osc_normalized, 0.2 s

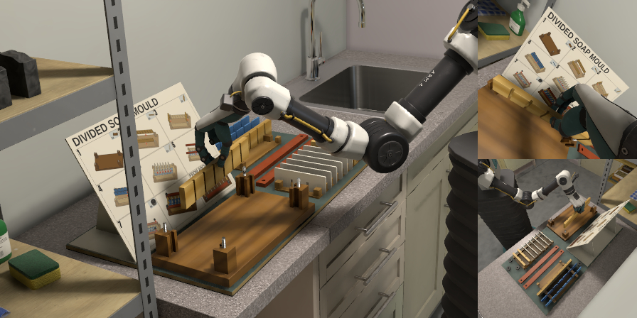R 570 -340 178, 0 0 -100, 68 -74 -1, 9, tips 15 35 124, 23 59 125, 6 59 125, -10 42 56, -22 42 51. Base. Camera 1009 1096 815, -30 -87 -39, -94 35 -6

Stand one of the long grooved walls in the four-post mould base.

[0.087, -0.026, -0.103, -0.005, 0.004, -0.098, 1.00, 0.000, 0.000, 0.000, 0.000, 0.000, 0.000, 0.000, 0.000, 0.000, 0.000, 0.000, 0.000, 0.000, 0.000, 0.000, 0.000, 0.000, 0.000]
